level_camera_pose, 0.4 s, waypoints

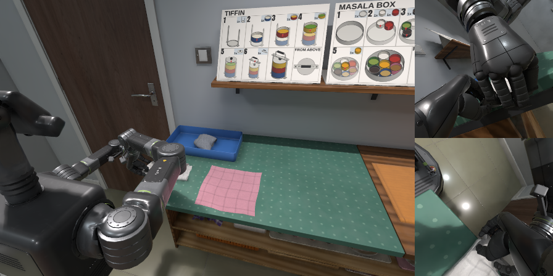R -362 723 815, 54 84 10, -84 52 15, 17, tips 15 28 125, 21 59 126, 4 62 125, -12 62 122, -28 66 109. L -333 722 894, 68 72 -16, -72 69 7, 12, tips 15 -32 125, 21 -59 126, 3 -58 127, -13 -59 122, -28 -59 109. Base. Camera 1509, -4 55 83, 100 7 0
R410681454554584510416552515017t500500500i500500500m500500500r500500500l500500500 L417680474568572484428569507012t500500500i500500500m500500500r500500500l500500500 B500500500

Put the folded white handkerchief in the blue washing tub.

R410680454554584510416552515000t500509500i500489499m500491500r500492500l500490500 L416680474567572484428569507000t499491499i500508499m500502499r500510500l500508500
